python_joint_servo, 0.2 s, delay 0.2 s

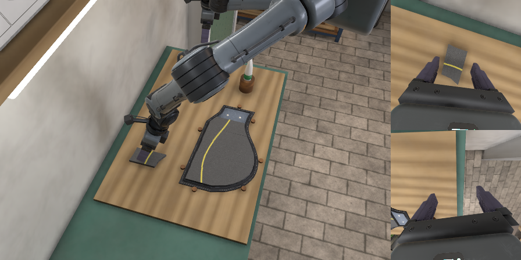R joints 21 -7 -29 74 66 -96 120, 502 -91 135, 3 3 -100, 40 -92 -2, 94. L joints 67 69 -122 93 -20 -24 -53, 402 482 72, 32 12 -94, 34 -94 -1, 76. Torso joints 583. Base. Camera -109 1064 1111, 31 -55 -78, -86 -51 3
right.servo_j([0.362, -0.116, -0.507, 1.286, 1.150, -1.669, 2.101])
right.gripper.move(0.094)
left.servo_j([1.161, 1.199, -2.129, 1.629, -0.351, -0.420, -0.933])
left.gripper.move(0.076)
torso.move(0.583)
base.move(0.000, 0.000, 0.000)

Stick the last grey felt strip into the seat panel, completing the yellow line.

right.servo_j([0.361, -0.120, -0.502, 1.282, 1.147, -1.662, 2.100])
left.servo_j([1.111, 1.173, -2.121, 1.552, -0.285, -0.347, -1.034])
torso.move(0.584)
